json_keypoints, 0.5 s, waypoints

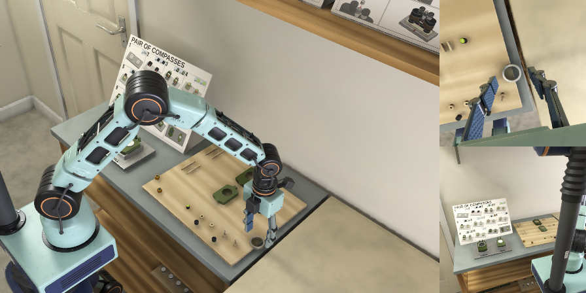R 437 -315 62, 0 0 -100, 1 -100 0, 67. Base. Camera -271 -859 1147, 53 54 -65, 72 -69 2
{"arm": {"points": [437.2, -314.2, 182.1, 437.0, -271.3, 62.0, 437.5, -357.9, 62.3]}, "base": [0.0, 0.0, 0.000]}

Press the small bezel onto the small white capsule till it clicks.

{"arm": {"points": [437.2, -312.2, 171.5, 437.1, -276.0, 51.3, 437.6, -349.6, 51.7]}, "base": [-0.1, -0.1, 0.000]}
